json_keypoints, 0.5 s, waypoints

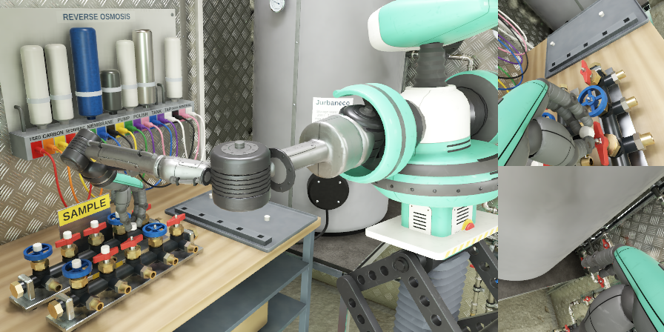R 264 -354 400, -1 0 -100, 88 -48 -1, 96, tips 15 -12 123, 21 106 124, 4 106 125, -13 107 122, -28 104 102. L 353 574 149, 0 -1 -100, -50 87 -1, 9, tips 15 -35 124, 24 -59 125, 6 -59 125, -10 -43 56, -22 -42 51. Base. Camera -539 911 597, 76 -56 -32, -59 -81 1
{"right": {"points": [265.5, -354.9, 520.4, 213.2, -326.9, 401.0, 315.2, -382.1, 399.7], "thumb": [15.0, -12.0, 123.1], "index": [21.1, 105.7, 124.2], "middle": [4.0, 106.3, 125.3], "ring": [-12.5, 106.7, 121.6], "little": [-28.2, 104.4, 102.2]}, "left": {"points": [353.0, 575.6, 268.8, 346.3, 586.7, 148.6, 360.6, 561.9, 149.0], "thumb": [15.3, -35.3, 124.2], "index": [23.9, -59.3, 125.2], "middle": [5.7, -58.7, 125.0], "ring": [-10.2, -42.7, 55.8], "little": [-22.1, -42.2, 50.7]}, "base": [0.0, 0.0, 0.000]}

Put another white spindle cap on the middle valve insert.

{"right": {"points": [265.8, -355.3, 520.2, 213.5, -327.2, 400.9, 315.4, -382.4, 399.5]}, "left": {"points": [352.0, 579.7, 259.3, 347.1, 587.9, 139.2, 357.1, 570.5, 139.3], "thumb": [16.3, -47.0, 120.4], "index": [22.8, -53.6, 123.3], "middle": [5.6, -53.3, 122.5], "ring": [-10.6, -42.2, 56.5], "little": [-21.4, -41.4, 51.4]}, "base": [0.1, -0.1, 0.000]}
